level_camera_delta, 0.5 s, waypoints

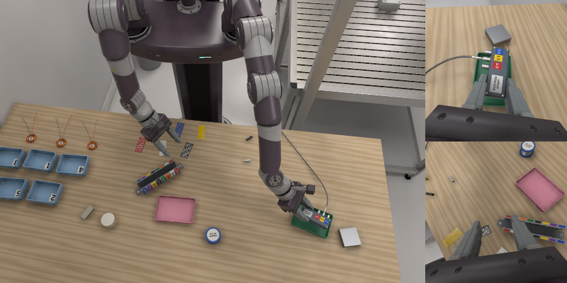R -169 986 524, 47 82 -33, -57 0 -82, 55. L 298 1065 303, 61 71 -34, -49 1 -87, 36. Camera 1130, -2 88 48, 100 2 0

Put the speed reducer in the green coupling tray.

R500500500500500500500 L501508499499500499490
